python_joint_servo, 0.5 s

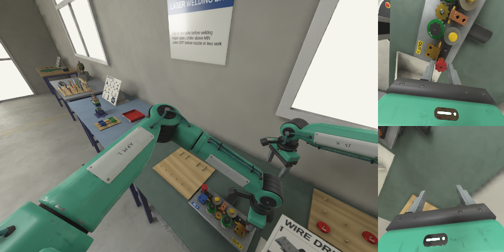R joints 103 40 -115 90 -80 74 -65, 647 -248 191, 0 0 -100, 93 37 0, 78. L joints 95 -5 -113 97 92 -66 -5, 424 -141 103, -1 0 -100, 96 -27 -1, 34. Torso joints 737. Base. Camera 142 21 688, 81 22 -55, 26 -96 0
right.servo_j([1.804, 0.691, -2.010, 1.573, -1.394, 1.287, -1.126])
right.gripper.move(0.078)
left.servo_j([1.654, -0.085, -1.971, 1.699, 1.613, -1.151, -0.086])
left.gripper.move(0.034)
torso.move(0.737)
base.move(0.000, 0.000, 0.000)

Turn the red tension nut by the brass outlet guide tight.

left.servo_j([1.665, -0.087, -1.981, 1.701, 1.623, -1.139, 0.087])
left.gripper.move(0.016)
